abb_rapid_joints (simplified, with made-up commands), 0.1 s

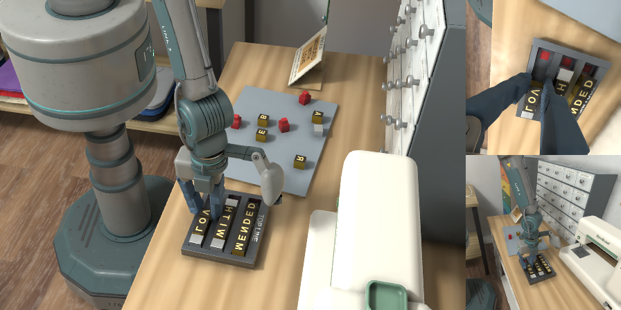R joints 51 57 101 1 22 48, 374 -422 797, 1 0 -100, 99 -17 1, 23. Torso joints 266. Camera 489 -1059 1581, -8 71 -70, 100 9 -2
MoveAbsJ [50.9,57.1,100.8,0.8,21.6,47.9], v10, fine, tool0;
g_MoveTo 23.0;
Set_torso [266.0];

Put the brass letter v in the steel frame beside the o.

MoveAbsJ [50.9,57.6,100.5,0.8,21.3,48.0], v40, fine, tool0;
g_MoveTo 0.1;
